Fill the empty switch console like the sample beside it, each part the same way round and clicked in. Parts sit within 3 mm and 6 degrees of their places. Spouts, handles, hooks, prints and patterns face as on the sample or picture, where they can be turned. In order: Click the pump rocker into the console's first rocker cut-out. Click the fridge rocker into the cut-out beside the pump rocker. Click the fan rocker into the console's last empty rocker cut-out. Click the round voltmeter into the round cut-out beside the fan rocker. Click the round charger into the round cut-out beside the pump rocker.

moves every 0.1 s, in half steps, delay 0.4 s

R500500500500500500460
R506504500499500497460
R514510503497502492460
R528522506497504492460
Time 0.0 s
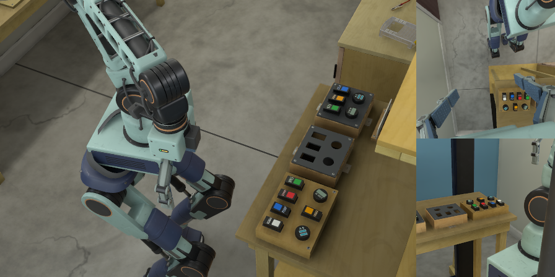C549 R464719415496600502529500596138e420641488

R544534508500504496460
R564548512500506500460
R578560515500508500460
R585564519500510500462
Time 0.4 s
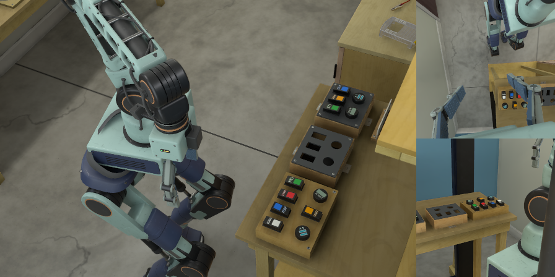C549 R466721415499600500530500595105e419641488

R589568519500510500500
R589568519499510497500
R587568518499510497500
R585566518499510497500
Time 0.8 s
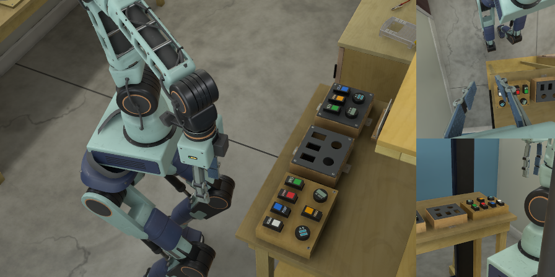C549 R480732418500600500535500594047e428640487

R589568519501510498500
R579560517501508498500
R565550514498506499500
R550538510499506497500
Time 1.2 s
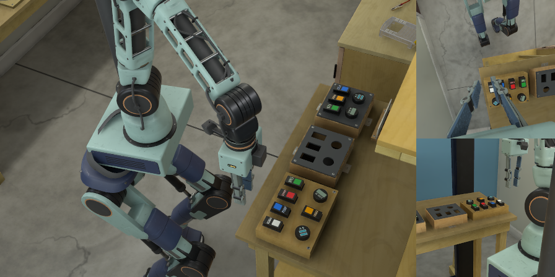C549 R499746422499600500542500591031e448641487

R534524507
R516510502
hold
hold
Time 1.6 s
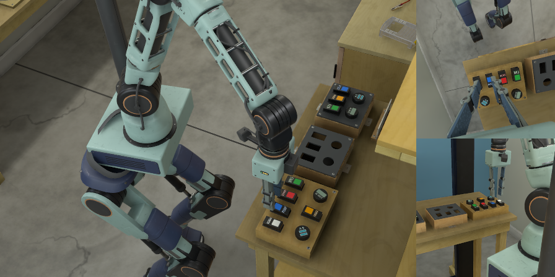C549 R515759426499600500547501588031e467646486

hold
hold
R500502500
R501504498
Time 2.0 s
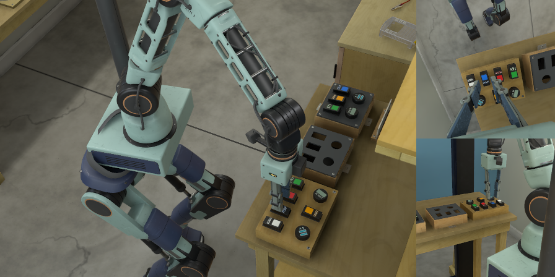C549 R518761426500600500549500587031e471648486

R501510498
R501518498
R500526500501500503500
R500530500
R500528500500500500500
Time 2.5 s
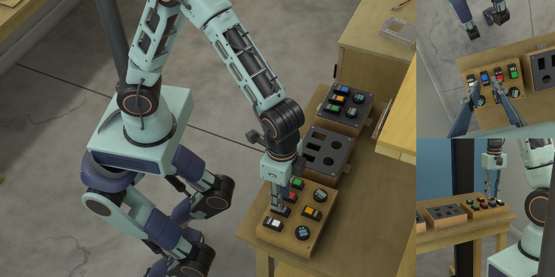C549 R518761426500600500549500587031e471648486

R498520499
R500512500e509504504
R500506500
R500504500
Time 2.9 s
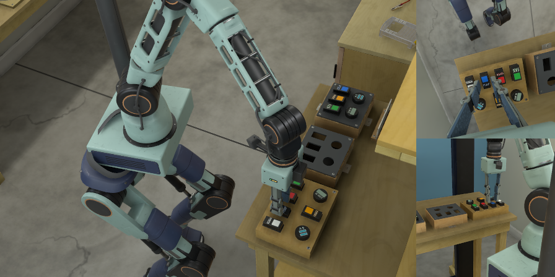C549 R518766426499600501549500587031e475649485

hold
hold
R500500500500500500469
hold
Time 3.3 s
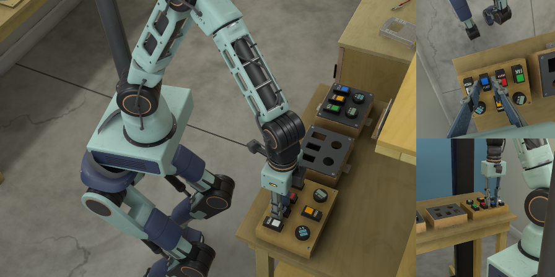C549 R518770426500600500548500587031e476650485

hold
hold
hold
hold
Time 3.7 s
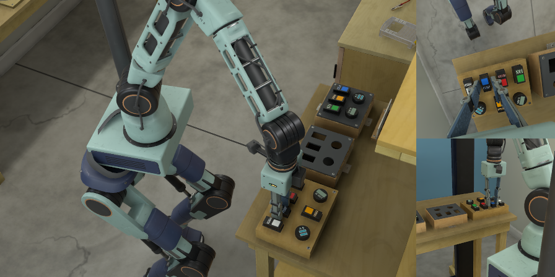C549 R518770426500600500548500587029e477650485

hold
hold
R500488500
R500472500
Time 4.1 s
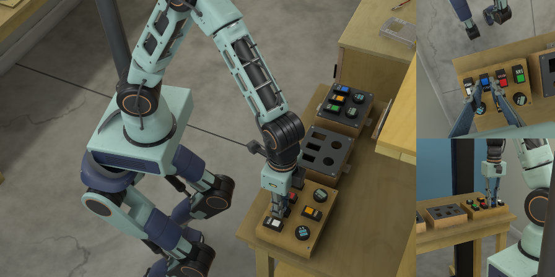C549 R518770426500600500549500587021e477650485

R500452500
R501440503
R503438508500490500500
R508444514500476500500
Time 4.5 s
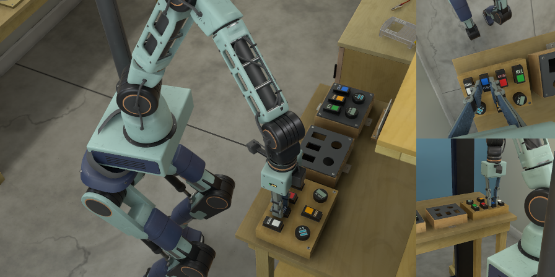C549 R518769426500600500548500587020e476650485

R515464527502456501500
R524482539502436501500
R528496551500420500500
R533498560500406500500
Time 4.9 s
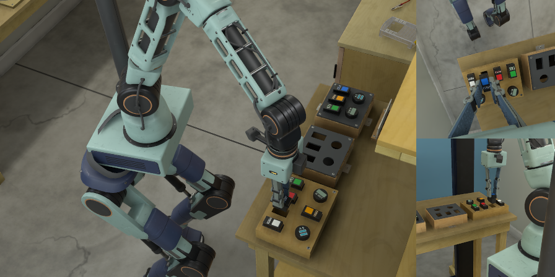C549 R518757426500600500546500589020e469647487

R534500562500400500500
R536500563501398498500
R535500565503400499500
R535500565503398499500e504502512
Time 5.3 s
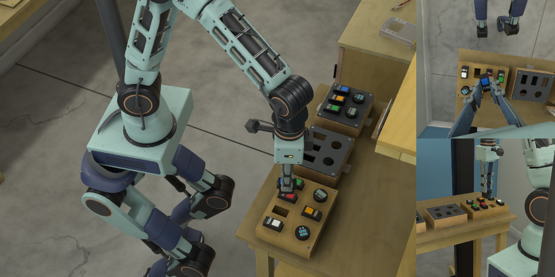C549 R523752434500600501502499600020e465645488

R535500565500396500500
R535500565501396498500
R536500563501398498500
R535500560501400498500
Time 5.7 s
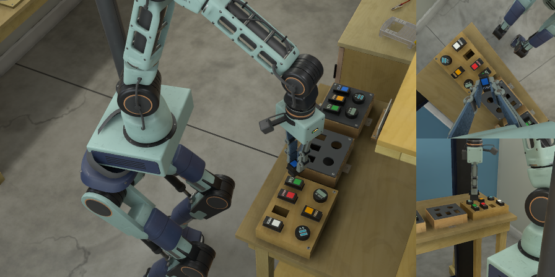C549 R530752448500600500434500575020e463644489

R534500562500398500500
R535502565502398501500
R533508560503406499500
R528514551501416498500
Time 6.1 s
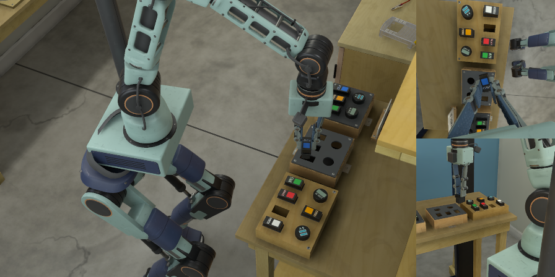C549 R538752462500600500400500507020e465645491

R521520540501434498500
R516524530501454498500
R510520514501474498500
R502512505500490500500
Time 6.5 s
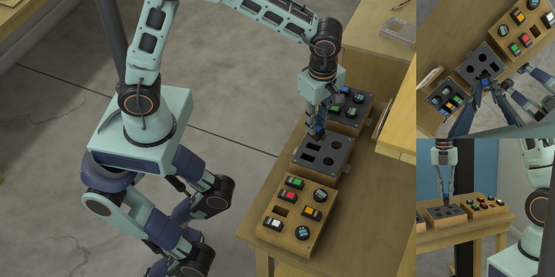C549 R546753475499600500422499437020e468646492

R500506500
R500502500500500500500
hold
hold
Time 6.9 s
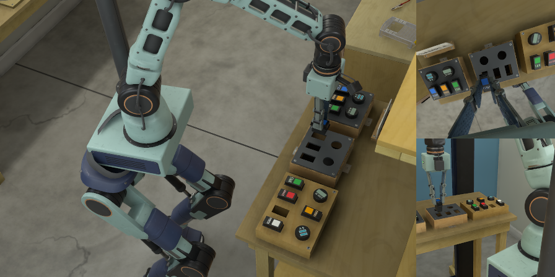C549 R549757482500600500450500413020e472648492

R500504500
R500508500
R500512500
R502514501
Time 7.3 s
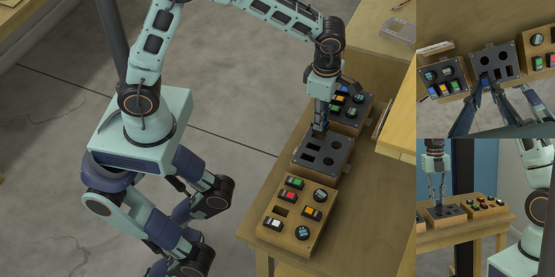C549 R549758482500600500451500413020e472648492

R502516501
R500518500
R498520499e508504507
R499522502
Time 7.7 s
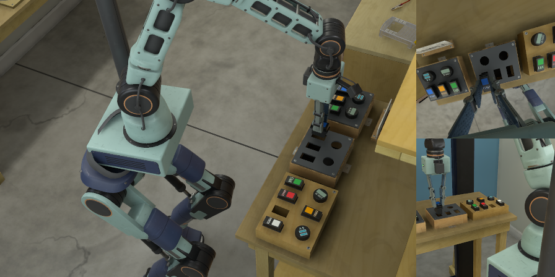C549 R549760482500600500451500413020e473648492

R501522503
R501516503
R501508503
hold
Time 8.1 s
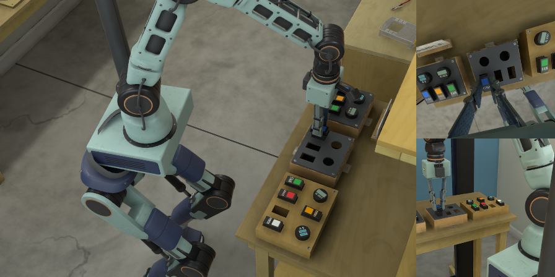C549 R549764482500600500451500413020e474649493

hold
R502510501
R502520501
R502524501
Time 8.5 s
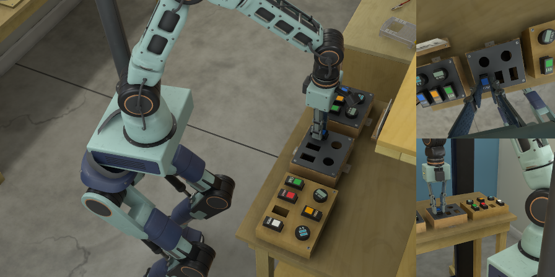C549 R549767482500600500451500413020e476650493

R501528503
R501532503
R501536503
hold
hold
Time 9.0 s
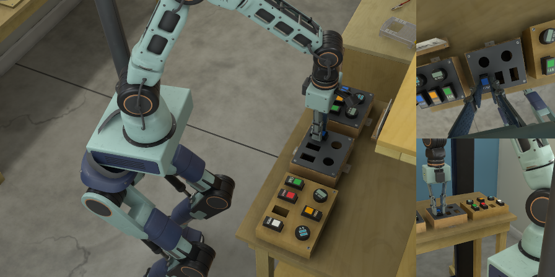C549 R549768482500600500451500413020e477650493

R502518501
R502502501
R501496503
R502494501
R502496501
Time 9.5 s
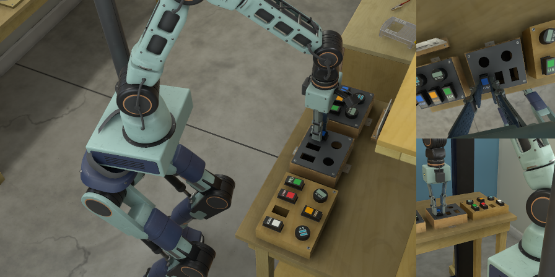C549 R549768482500600500451500413020e477650493

hold
hold
R502500501
R502502501500500500510
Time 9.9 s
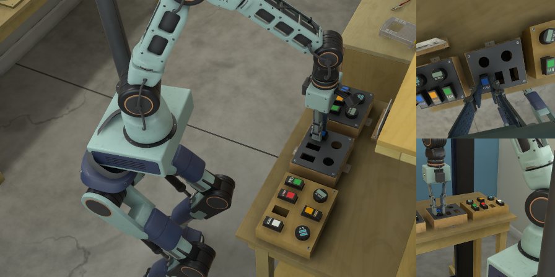C549 R549768482500600500451500413020e476650493

R502504501500500500506
hold
hold
R498498499
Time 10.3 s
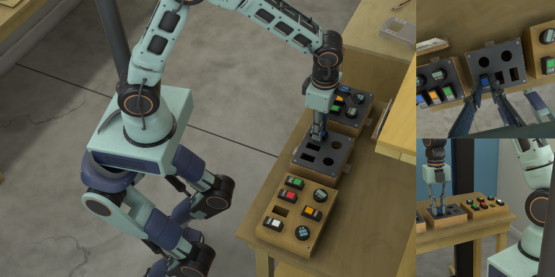C549 R549768482500600500451500413020e476650493

R500490500
R500478500
R499466497
R497460492
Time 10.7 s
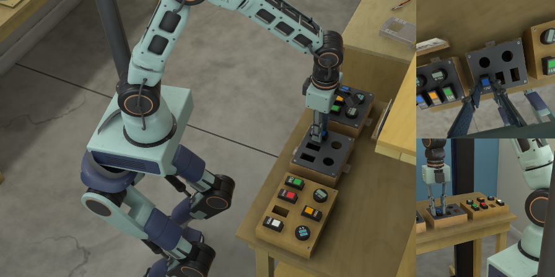C549 R549769482500600500451500413027e477650493

R496468477
R492484459
R486496435
R482500418500500500504
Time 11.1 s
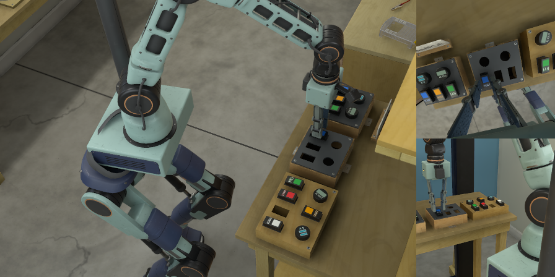C549 R549763482500600500451500413027e475649493

R481500409
R481500409
R481500409e496502449
R481500409e487504427
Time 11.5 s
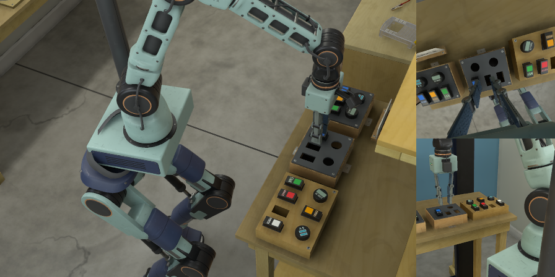C549 R547760471500600500451500413027e472648490

R482500407e482508418
R480504400e479514410
R478508400e477520410
R480514411e479522421
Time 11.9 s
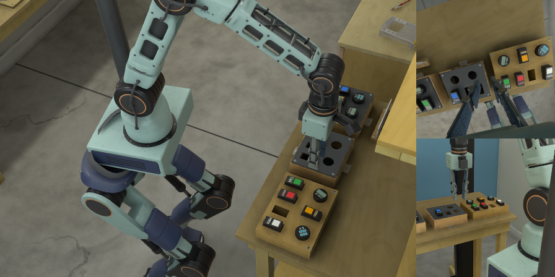C549 R543760451500600500451500413031e471648482

R486516430e485520439
R490514453e490516458
R495508473e494510476
R497504490
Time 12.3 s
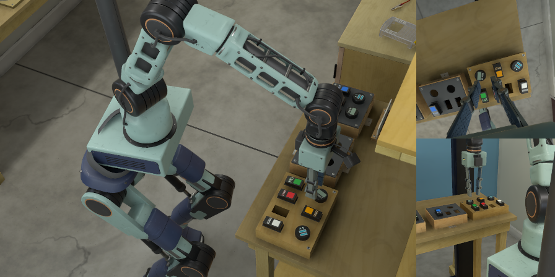C549 R539761431500600500451500413031e467651464

hold
hold
R501506503
R501512503e500506489
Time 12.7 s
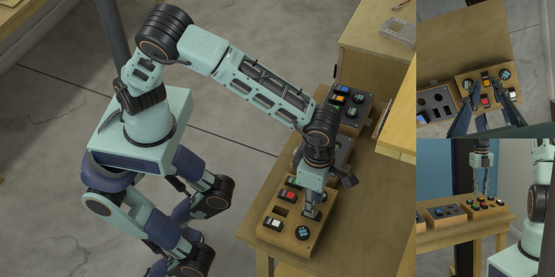C549 R537764422500600500451500413031e464655454

R499520502e498510478
R500526500e497514473
R500524500e498512478
R500514500e499508485
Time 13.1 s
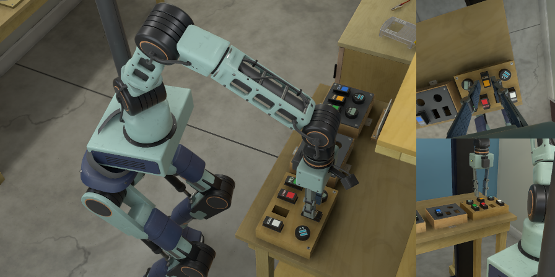C549 R537764422500600500451500413031e465655453

R500506500e499504491
R500504500
R500502500
hold
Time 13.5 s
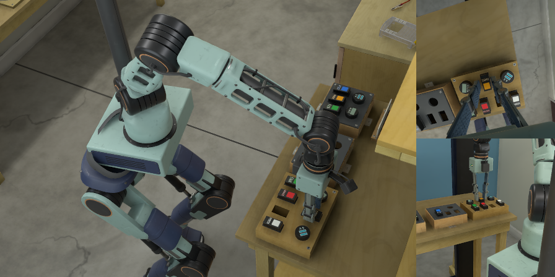C549 R537769422500600500451500413031e464657449

R500500500500500500469
hold
hold
hold
